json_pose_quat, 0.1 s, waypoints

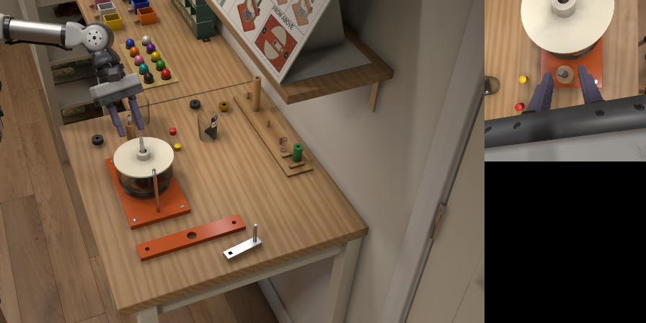R 566 108 101, 10 -57 -82, -98 -19 1, 38. Base. Camera 344 -1037 1028, 31 68 -67, 92 -40 2
{"arm": {"position": [0.566, 0.108, 0.101], "rotation": [0.196, 0.737, -0.605, 0.229], "gripper": 0.038}, "base": [0.000, 0.000, 0.000]}

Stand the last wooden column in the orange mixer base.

{"arm": {"position": [0.566, 0.108, 0.102], "rotation": [0.194, 0.737, -0.605, 0.231]}}
